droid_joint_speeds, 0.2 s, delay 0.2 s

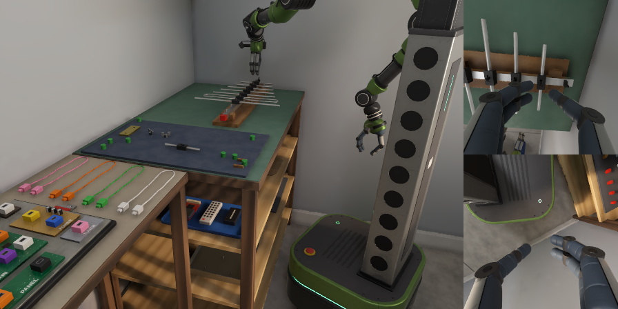R joints 0 -22 57 0 -68 0, 103 -222 622, 12 0 -99, 99 0 12, 30, tips 0 -24 146, 12 23 147, -12 23 147. L joints -26 39 38 33 -50 124, 639 -107 913, 0 0 -100, 39 -92 0, 24, tips 0 21 145, 12 -20 146, -12 -20 147. Torso joints 774. Base. Camera -360 1245 1260, 59 -69 -42, -76 -65 0

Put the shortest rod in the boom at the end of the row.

[0.00, 0.00, 0.00, 0.00, 0.00, 0.00, 0.76, 0.000, 0.000, 0.000, 0.000, 0.000, 0.000, 0.000, 0.000, 0.000, 0.03, -0.10, 0.18, -0.02, -0.09, 0.03, 0.81, 0.000, 0.000, 0.000, 0.000, 0.000, 0.000, 0.000, 0.000, 0.000, 0.000, 0.000, 0.000, 0.00]
